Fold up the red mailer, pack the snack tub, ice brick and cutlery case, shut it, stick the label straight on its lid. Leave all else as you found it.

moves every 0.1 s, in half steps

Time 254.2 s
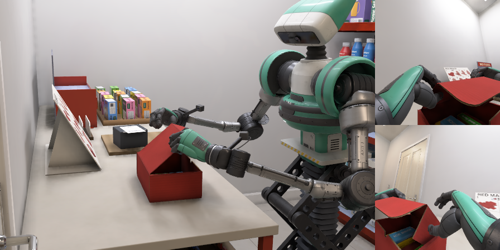C513 R481589618491546411442425467052t515512624i524579625m506579626r490540566l478539559e570603705 L493588563443540572564576508001t514468623i523451624m506452624r490457556l478458551e616606521

R489468554513514490500e500446569
R501464529516522487500t500502500e500424584
R511464509517526485500e496406589
R517462501517524485500e488394582 Lt496472488i498514493
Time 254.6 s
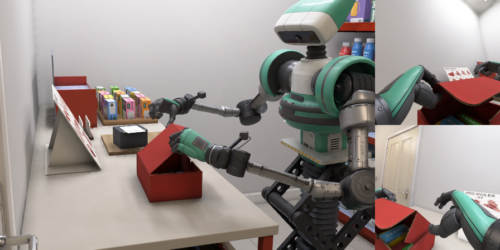C513 R480582626483556419432434469050t515514624i524579625m506579626r490540566l478539559e570589721 L493587563443540572564576508001t513467623i521451624m506452624r490457556l478458551e616606521

R518466499515520485500e487408557
R517468496514518486500 Li498512494
R514470497513520488500 Li497510495
R512472496513522488500 Lt496471487i496509496
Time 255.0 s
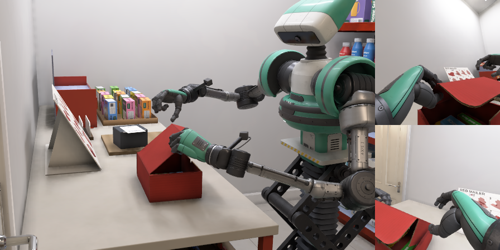C513 R483576626478566428422444472050t515514624i524579625m506579626r490540566l478539559e569577728 L493588563443540572564576509001t513468623i525452624m506452624r490457556l478458551e616606521

R518472477521522485500 Li495507496
R529472449533522483500 Li496509496
R537474426539522484500 Li497511495
R539478415543520485500
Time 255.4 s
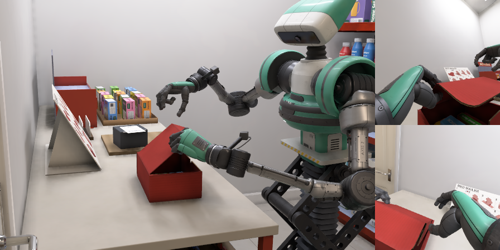C513 R489571618477581447412459475050t515514624i524579625m506579626r490540566l478539559e555583717 L493588563443540572564576508001t513468623i525451624m506452624r490457556l478458551e616606521

R539482415543516485500
R537484426538514487500 Li495508496
R528488447527510492500
R515494474515504495500
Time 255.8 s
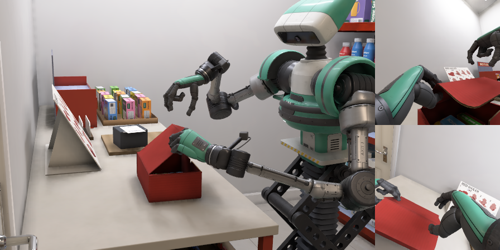C513 R496569603480594472407473475050t515514624i524579625m506579626r490540566l478539559e534580693 L493588563443540572564576509001t513468623i524451624m506452624r490457556l478458551e616606521

Li496511494
R499500502
hold
Ri499501500 Li495509496
